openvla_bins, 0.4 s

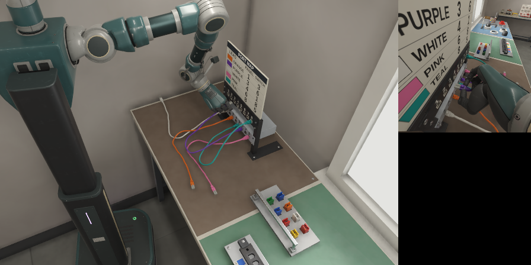R 117 -106 1380, 46 40 79, 48 64 -60, 2, tips 19 35 106, 19 58 108, 6 45 62, -10 44 55, -22 42 50. Base. Camera 1908, 0 -68 -73

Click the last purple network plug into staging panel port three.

129 127 128 125 129 130 2 128 128 128 128 128 128 128 128 128 128 128 128 128 128 128 128 128 128
